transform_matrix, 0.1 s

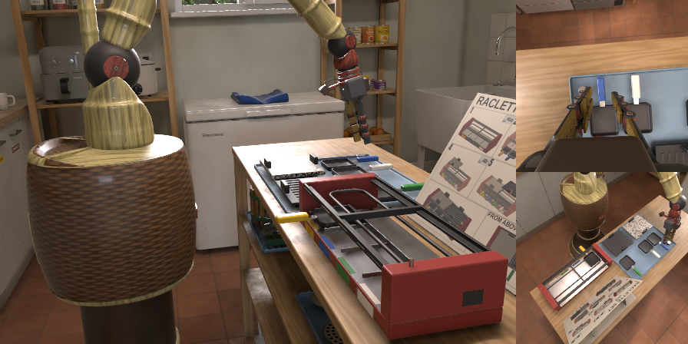R 723 114 99, 25 -2 -97, -7 -100 0, 40. Camera 113 -1204 408, 20 94 -28, 97 -22 -4
matrix: 0.966 -0.073 0.248 0.723 -0.071 -0.997 -0.018 0.114 0.248 0.000 -0.969 0.099; gripper: 0.040

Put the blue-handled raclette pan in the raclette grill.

matrix: 0.966 -0.037 0.255 0.727 -0.037 -0.999 -0.003 0.119 0.255 -0.006 -0.967 0.097
